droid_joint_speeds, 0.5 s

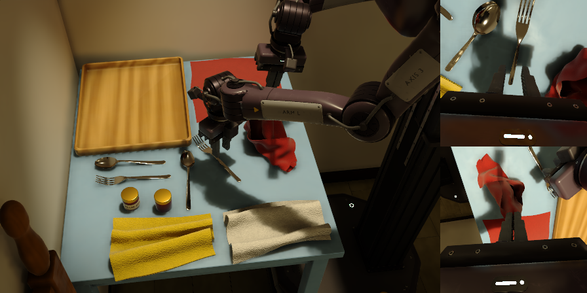R joints -19 7 -18 121 -58 -92 -13, 311 -88 206, 16 1 -99, 99 0 16, 2. L joints 20 -4 -37 58 -32 -74 15, 443 -23 72, 0 1 -100, -79 -61 0, 26. Torso joints 944. Base. Camera 548 810 1039, -8 -65 -75, -99 12 0

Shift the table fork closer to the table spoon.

[-0.01, -0.01, 0.00, 0.03, 0.00, -0.02, -0.01, 0.97, 0.00, 0.00, 0.00, 0.00, 0.00, 0.00, 0.00, 0.76, 0.000, 0.000, 0.000, 0.000]
